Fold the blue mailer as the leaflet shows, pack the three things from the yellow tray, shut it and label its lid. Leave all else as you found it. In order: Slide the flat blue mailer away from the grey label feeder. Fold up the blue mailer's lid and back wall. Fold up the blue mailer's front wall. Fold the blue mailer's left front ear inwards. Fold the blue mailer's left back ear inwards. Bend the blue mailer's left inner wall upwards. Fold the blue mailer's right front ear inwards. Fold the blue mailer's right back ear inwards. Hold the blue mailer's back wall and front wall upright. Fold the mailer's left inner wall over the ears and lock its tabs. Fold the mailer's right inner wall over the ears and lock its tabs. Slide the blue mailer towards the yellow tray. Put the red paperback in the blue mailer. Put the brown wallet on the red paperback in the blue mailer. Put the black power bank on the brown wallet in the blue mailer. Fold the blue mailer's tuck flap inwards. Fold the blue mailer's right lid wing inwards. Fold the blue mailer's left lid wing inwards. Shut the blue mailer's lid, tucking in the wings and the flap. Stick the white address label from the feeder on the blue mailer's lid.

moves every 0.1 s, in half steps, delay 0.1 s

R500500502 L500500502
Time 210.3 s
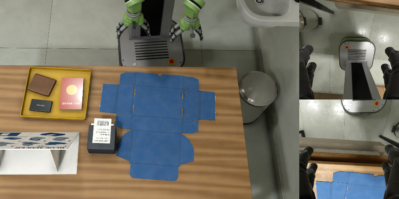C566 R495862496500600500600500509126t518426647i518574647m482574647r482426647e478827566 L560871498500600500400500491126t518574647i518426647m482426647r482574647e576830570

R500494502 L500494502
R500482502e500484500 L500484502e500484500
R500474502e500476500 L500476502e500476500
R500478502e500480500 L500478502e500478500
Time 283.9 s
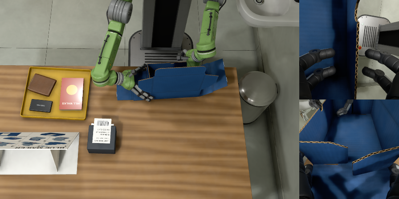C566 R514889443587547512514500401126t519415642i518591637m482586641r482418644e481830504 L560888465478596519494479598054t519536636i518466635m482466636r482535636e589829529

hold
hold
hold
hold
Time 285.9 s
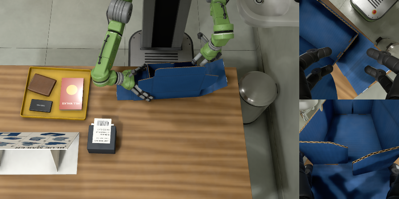C566 R514889443587547512514500401126t519415642i518591637m482586641r482418644e481830504 L576858455486599501576510564059t519537638i518462638m482462638r482538638e591823526

L624502495471576498500e524506517
L624508497475560505500e528500508
Re500506502 L625518503483536516500
Rr500503501 L612538507492516520500e536504486
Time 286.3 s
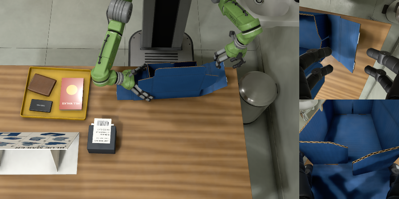C566 R514889443587547512514500401126t519415642i518591637m482586641r482418644e481829503 L605859453479597488597522510059t519537638i518462638m482462638r482538638e597825530

Rr500502500 L588564508493506518500
L556590505494500511500
Rr500505502 L523610503495498503500
Rr500507503 L505592503494498499500
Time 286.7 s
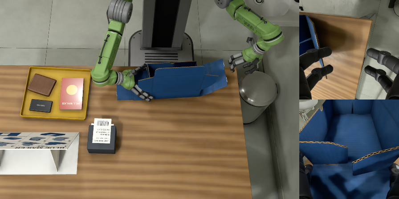C566 R514889443587547512514500401126t519415641i518591637m482586641r482418643e481830504 L621872454467593486594534504059t519537638i518462638m482462638r482538638e603829527

L498546502
hold
hold
hold
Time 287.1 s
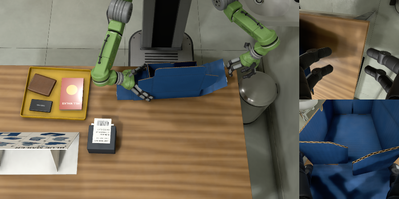C566 R514889443587547512514500401126t519415641i518591637m482586641r482419643e481830504 L622884454467593483594534504059t519537638i518462638m482462638r482538638e603835529

L474510493500502498500
L450520484498504498500
L438520484496502501500
L436512489494502501500
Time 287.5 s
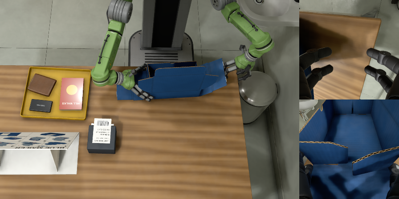C566 R514889443587547512514500401126t519415641i518591637m482586641r482419643e481830504 L615886451467593483594533502059t519537638i518462638m482462638r482538638e601836530

L435504493494502499500
L438496495492500500500
L440482496490500500500
L444468497489500498500
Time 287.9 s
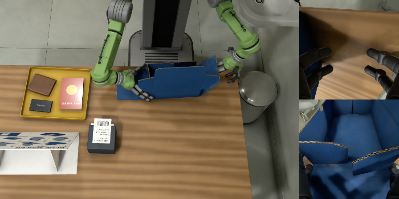C566 R514889443587547512514500401126t519415641i518591637m482586641r482419643e481830504 L603887449468592480594533500059t519537638i518462638m482462638r482538638e597838534

L449456498489498496500
L451454498490498492500
L451450500490496484500
Rm500491504r500499501 L453448500491494477500
